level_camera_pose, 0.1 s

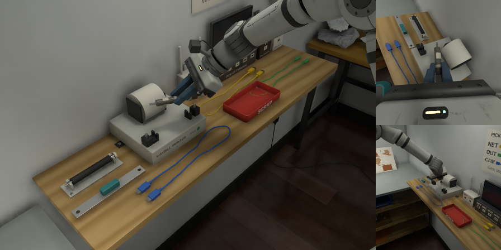R -35 504 727, -71 71 -3, -33 -29 90, 17. Camera 1529, -1 64 77, 100 1 0
R491626432429571497467471590017

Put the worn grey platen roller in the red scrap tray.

R497622437429568515493472596000
